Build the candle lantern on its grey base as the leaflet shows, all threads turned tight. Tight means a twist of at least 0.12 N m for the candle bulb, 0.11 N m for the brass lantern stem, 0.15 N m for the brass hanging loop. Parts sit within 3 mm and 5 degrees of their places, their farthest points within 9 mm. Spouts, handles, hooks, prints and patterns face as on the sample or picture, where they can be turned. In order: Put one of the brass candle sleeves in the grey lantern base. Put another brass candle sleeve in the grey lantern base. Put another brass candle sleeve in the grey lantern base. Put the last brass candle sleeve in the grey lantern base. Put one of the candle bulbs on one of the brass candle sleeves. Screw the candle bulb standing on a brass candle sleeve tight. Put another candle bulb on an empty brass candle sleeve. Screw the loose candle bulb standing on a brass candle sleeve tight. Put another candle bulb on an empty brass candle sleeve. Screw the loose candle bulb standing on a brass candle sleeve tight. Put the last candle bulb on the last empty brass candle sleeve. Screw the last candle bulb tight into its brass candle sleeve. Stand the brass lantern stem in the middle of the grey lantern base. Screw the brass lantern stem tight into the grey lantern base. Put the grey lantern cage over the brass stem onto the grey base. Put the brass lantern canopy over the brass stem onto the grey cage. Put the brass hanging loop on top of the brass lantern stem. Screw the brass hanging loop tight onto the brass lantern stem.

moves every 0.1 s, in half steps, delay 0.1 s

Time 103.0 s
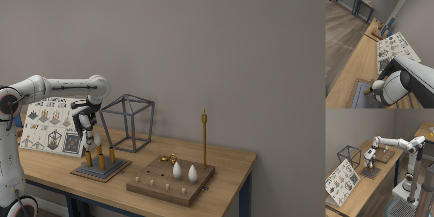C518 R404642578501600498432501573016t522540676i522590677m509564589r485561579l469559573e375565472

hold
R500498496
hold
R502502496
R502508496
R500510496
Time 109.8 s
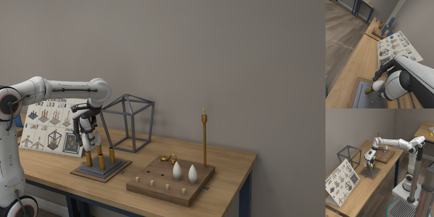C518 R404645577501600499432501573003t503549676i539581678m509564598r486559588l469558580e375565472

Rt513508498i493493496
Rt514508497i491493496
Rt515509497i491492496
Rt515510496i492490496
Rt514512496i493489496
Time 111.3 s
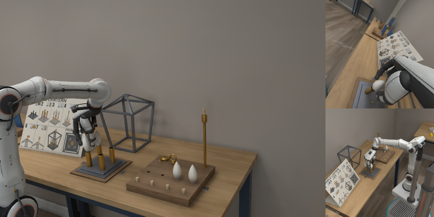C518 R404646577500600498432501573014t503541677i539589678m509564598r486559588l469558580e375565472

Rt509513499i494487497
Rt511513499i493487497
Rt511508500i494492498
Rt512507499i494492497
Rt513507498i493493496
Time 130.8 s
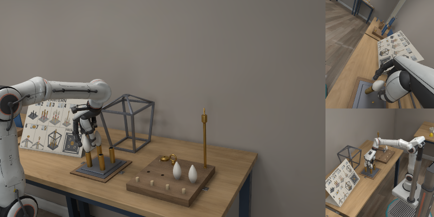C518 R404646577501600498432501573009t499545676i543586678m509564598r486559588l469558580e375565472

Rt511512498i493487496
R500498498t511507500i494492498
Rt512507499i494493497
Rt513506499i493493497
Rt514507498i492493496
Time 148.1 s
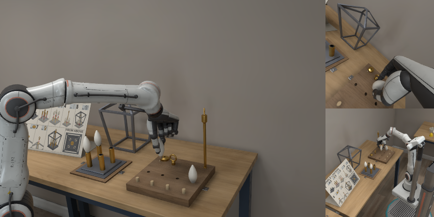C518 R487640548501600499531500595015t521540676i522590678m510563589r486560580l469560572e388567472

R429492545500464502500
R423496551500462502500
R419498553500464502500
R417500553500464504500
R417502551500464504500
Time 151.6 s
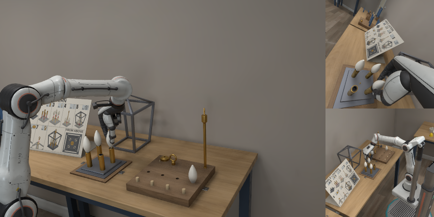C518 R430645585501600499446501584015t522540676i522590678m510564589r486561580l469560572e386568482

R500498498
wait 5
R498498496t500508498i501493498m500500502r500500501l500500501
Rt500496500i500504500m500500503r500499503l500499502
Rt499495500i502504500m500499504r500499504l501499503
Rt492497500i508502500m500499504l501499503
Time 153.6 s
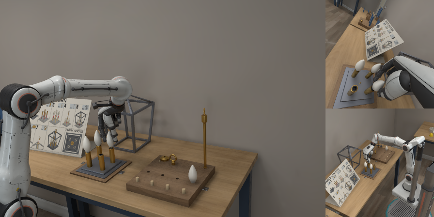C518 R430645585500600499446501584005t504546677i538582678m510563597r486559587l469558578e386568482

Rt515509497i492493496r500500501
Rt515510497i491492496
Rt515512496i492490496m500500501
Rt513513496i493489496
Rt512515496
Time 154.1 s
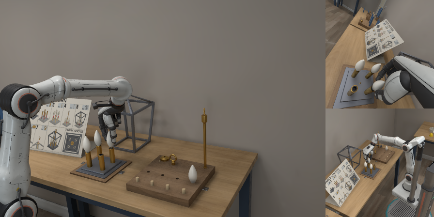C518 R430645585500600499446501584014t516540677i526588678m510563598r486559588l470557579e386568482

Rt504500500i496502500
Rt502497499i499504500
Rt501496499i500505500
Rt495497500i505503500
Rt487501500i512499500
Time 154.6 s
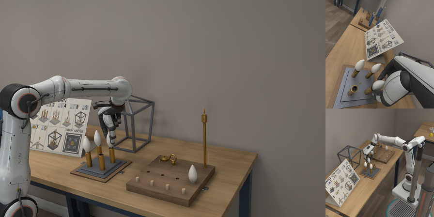C518 R430645585500600499446501584019t522537676i522593678m510563599r486559588l470557579e386568482

Rt481507500i518494500
Rt482510500i516491500
Rt492510500i508490500
Rt503512499i499489498
Rt510514499i493486497
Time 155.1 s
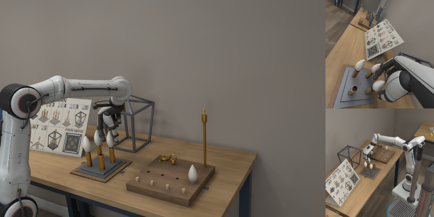C518 R430645585500600499446501584006t500546677i543584678m510563599r486559588l470557579e386568482

Rt512509500
Ri494492498
Rt512508499i494493497
Rt513508498i493493496
Rt514509497i492493495
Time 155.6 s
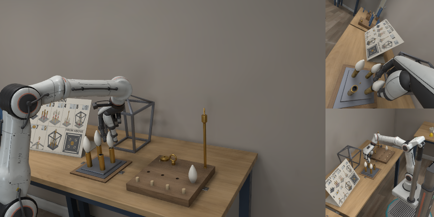C518 R430645585500600499446501584005t504546677i538582678m510563599r486559588l470557579e386568482

R500500498t516510497i492492496
Rt516511497i492491496
Rt515512496i493489496
Rt512514496i494488496
Rt505500499i495501500
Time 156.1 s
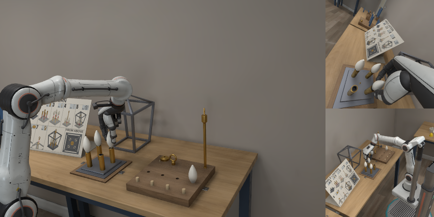C518 R430645585500600499446501584015t518540677i525589678m510563599r486559588l470557579e386568482

Rt503498499i498503500
Rt501496500i500505500
Rt498497500i503504500
Rt490499500i509501500
Rt483505500i516495500
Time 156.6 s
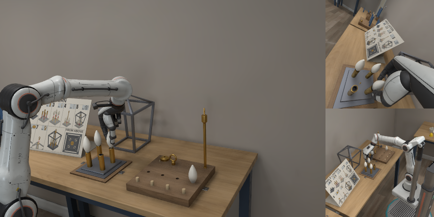C518 R430645585500600499446501584021t521536677i523594678m510563599r486559588l470557579e386568482

Rt481509500i518491500
Rt488510500i512490500
Rt498511500i502490499
Rt507513499i494487497
Rt510513499i492487496
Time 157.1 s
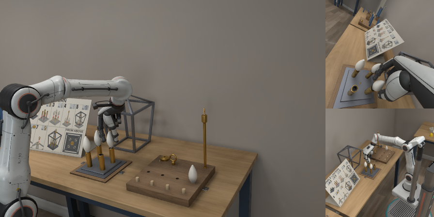C518 R430645585500600499446501584005t501546677i543583678m510563599r486559588l470557579e386568482

Rt511508499i494491497
Rt512508499i494492497
Rt513507499i493493497
Rt514508498i493493496
Rt515509497i492492496
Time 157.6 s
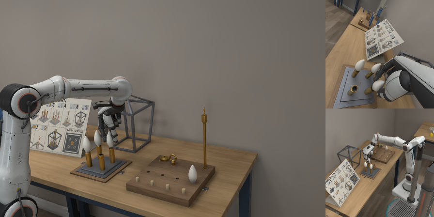C518 R430645585500600499446501584006t505546677i537583678m510563599r486559588l470557579e386568482

Rt515511497i492491496
Rt514512496i492490496
Rt513514496i494488496
Ri496488496
R498498496t504499500i497502500
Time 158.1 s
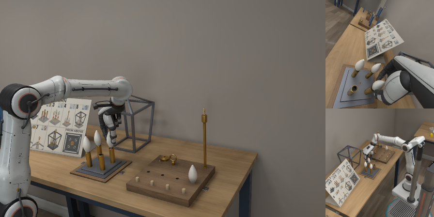C518 R430646585500600499446501584014t518540677i525589678m510563599r486559588l470557579e386568482

Rt502496500i499505500
Rt500496500
Rt493498500i506502500
Rt485502500i513498500
Rt480507500i518493500
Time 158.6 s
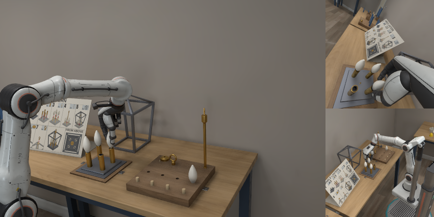C518 R430646585500600499446501584021t517536677i526594678m510563599r486559588l470557579e386568482

Rt484510499i515491499
Rt494511499i506490499
Rt505512499i498488498
Rt511513499i493487497
Rt512509500
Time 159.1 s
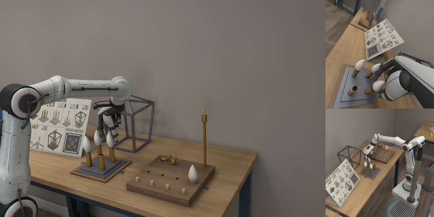C518 R430646585501600499446501584003t501548676i541581677m510563599r486559588l470557579e386568482

Rt512508499i494492497
Rt513508499i494493497
Rt514508498i493493496
Rt515509497i492493496
Rt515510497i491492496
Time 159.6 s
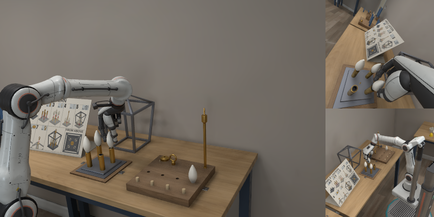C518 R430645585501600499446501584007t506545677i537583678m510563599r486559588l470557579e386568482

Rt515511496i491491496
Rt514513496i493489496
Rt512514496i495488496
Rt505500500i496501500
Rt502497500i498504500
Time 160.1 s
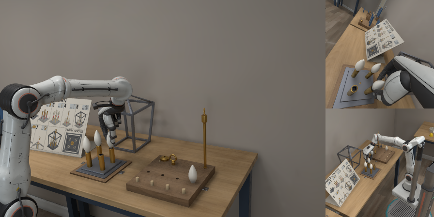C518 R430646585500600499446501584015t520540677i523589678m510563599r486559588l470557579e386568482

Rt501496500i500505500
Rt497497500i504503500
R500500498t488500500i511500500
Rt481506500i517495500
Rt481510500i517491500
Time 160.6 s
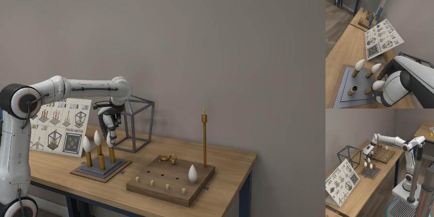C518 R430646585500600499446501584021t517536677i526594678m510563599r486559588l470557579e386568482

Rt490511500i510490500
Rt501511499i501489498
Rt509513499i494487497
Rt511513498i493487496
Rt512508500i494492498
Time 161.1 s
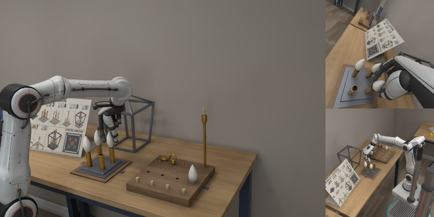C518 R430646585501600499446501584002t501548677i541580677m510563599r486559588l470557579e386568482

Rt513507499i494493497
Rt514507499i493493497
Rt514508497i492493496
Rt515510497i492492496
Rt515511497i491491496
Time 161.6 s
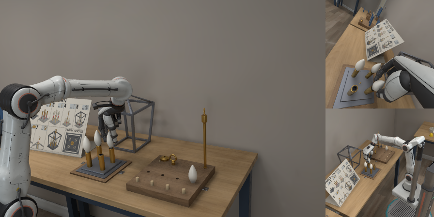C518 R430646585500600499446501584009t507544677i535584678m510563599r486559588l470557579e386568482

Rt514513496i492490496
Rt513514496i494489496
hold
Rt504499499i498503500
Rt502496499i499505500
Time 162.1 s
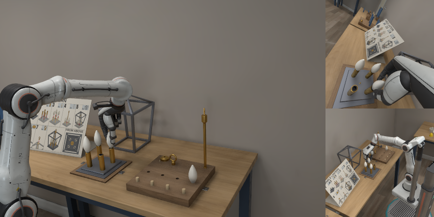C518 R430646585500600499446501584015t520540677i523589678m510563599r486559588l470557579e386568482

Rt499496500i501505500
Rt492498500i508502500
Rt484503500i515497500
Rt481509500i518492500
Rt486510500i513490500
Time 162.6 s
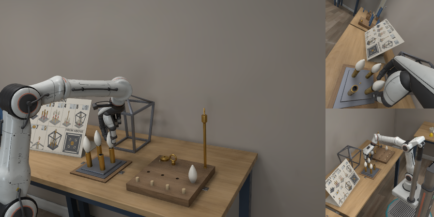C518 R430646585500600499446501584019t510538676i534592678m510563599r486559588l470557579e386568482

Rt496511500i504490499
Rt506512499i496488497
Rt510514499i492486497
Rt512509500i494491498
Rt512508499
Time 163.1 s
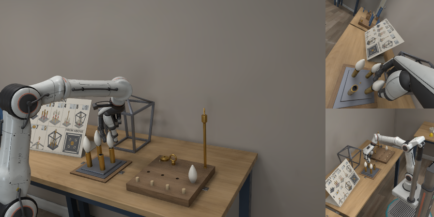C518 R430646585500600499446501584002t502548677i540580678m510563599r486559588l470557579e386568482

Rt513508499i494493497
Rt514508498i493493496
Rt515509497i492493496
Rt515510497i491492496
Rt515512496i492491496
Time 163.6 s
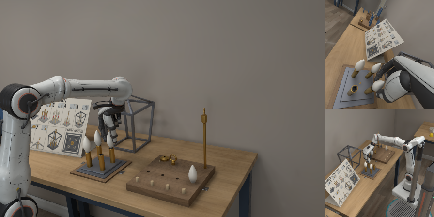C518 R430646585500600499446501584009t508543677i534585678m510563599r486559588l470557579e386568482

Rt514513496i493489496
Rt511515496i495488496
Rt504500500i496502500
Rt502497500i499504500
Rt500496499i500505500
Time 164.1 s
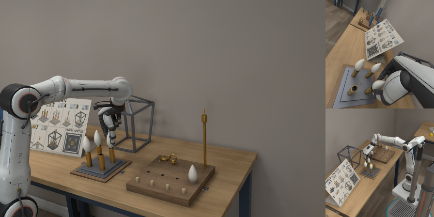C518 R430646585500600499446501584015t521540677i522590678m510563599r486559588l470557579e386568482

Rt495497500i505503500
Rt487501500i512499500
Rt481507500i518494500
Rt482510500i516491500
Rt492510499i508490499
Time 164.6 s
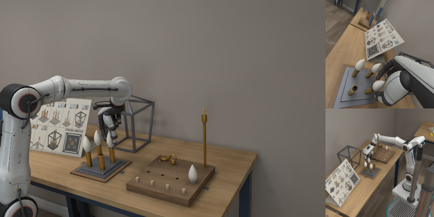C518 R430646585500600499446501584018t509538677i534592678m510563599r486559588l470557579e386568482

Rt503512499i499489498
Rt510513499i493487497
Rt512509500
Rt512508500i495492498
Rt512508499i494493497
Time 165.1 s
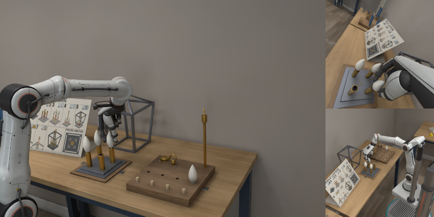C518 R430646585501600499446501584003t503548677i539581678m510563599r486559588l470557579e386568482

Rt513508498i493493496
Rt514508497i492493496
Rt515509497i492492496
Rt515511497i492491496
Rt514512496i492490496
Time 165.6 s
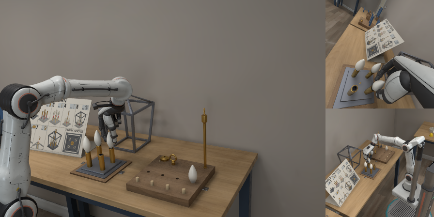C518 R430646585500600499446501584012t511542677i531587678m510563599r486559588l470557579e386568482

Rt513514496i494489496
Rt506500499i495501500
Rt503498500i498503500
Rt502496500i500505500
Rt498497500i502504500
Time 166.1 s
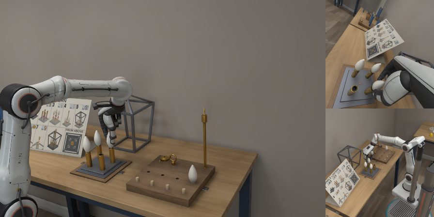C518 R430646585500600499446501584017t521539676i522591678m510563599r486559588l470557579e386568482

R500500498t490499500i509501500
Rt482504500i516496500
Rt481509500i518491500
Rt488510500i512490500
Rt499511500i503489499
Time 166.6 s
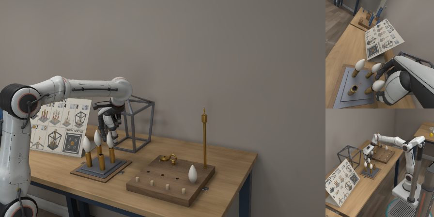C518 R430646585500600499446501584012t502542677i541588678m510563599r486559588l470557579e386568482

Rt508513499i495487497
Rt510513498i492487496
Rt512509499i494492497
Rt512508499i494492497
Rt513508499i493493497
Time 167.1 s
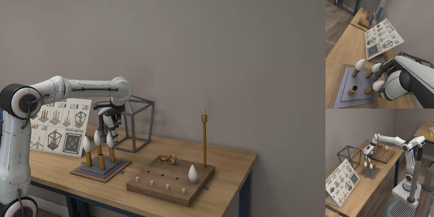C518 R430646585500600499446501584002t502548676i539580678m510563599r486559588l470557579e386568482

Rt514508498i493493496
Rt515509497i492492496
Rt515511497i492491496
Rt515512496i492490496
Rt513514496i493489496
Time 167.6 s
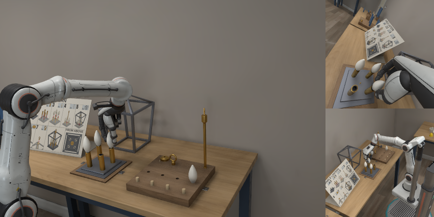C518 R430646585500600499446501584012t512541677i531587678m510563599r486559588l470557579e386568482

Rt511515496
Rt503499499i496502500
Rt501496499i499505500
Rt499496499i500505500
Rt494498500i507503500
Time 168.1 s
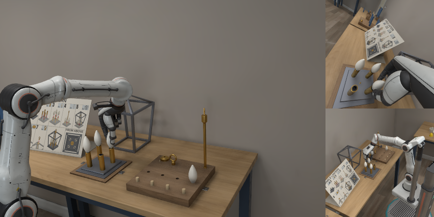C518 R430646585500600499446501584018t521538676i522591678m510563599r486559588l470557579e386568482

Rt486502500i514498500
Rt481508500i518492500
Rt483510500i515490500
Rt494511500i506490499
Rt504512500i497489498
